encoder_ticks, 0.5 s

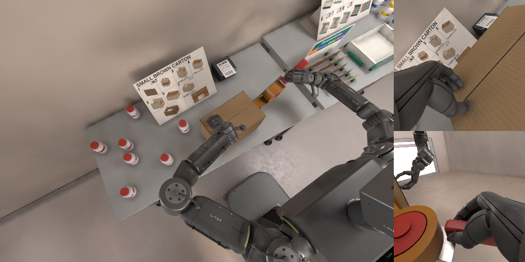R joints 7 56 -12 78 -11 65 47, 512 -335 256, 70 64 -31, -7 50 87, 16, tips 10 20 105, 17 48 105, 3 49 104, -10 51 102, -24 52 92. L joints 95 35 -110 112 48 -62 83, 523 66 220, 1 0 -100, -98 17 -1, 28, tips 13 -22 103, 17 -61 104, 4 -65 104, -11 -67 103, -23 -69 92. Torso joints 790. Base. Camera 287 266 1061, 31 -12 -95, -56 -83 -8
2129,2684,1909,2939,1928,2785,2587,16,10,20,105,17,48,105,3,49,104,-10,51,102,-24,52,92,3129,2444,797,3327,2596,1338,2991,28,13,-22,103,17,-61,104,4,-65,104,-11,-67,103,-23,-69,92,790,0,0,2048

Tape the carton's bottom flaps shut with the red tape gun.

2123,2706,1927,2982,1950,2759,2614,1,22,62,84,17,35,99,4,41,99,-10,46,100,-24,48,91,3122,2443,793,3322,2593,1342,2991,41,12,-13,104,17,-66,105,4,-66,105,-11,-67,103,-23,-69,92,790,0,0,2048
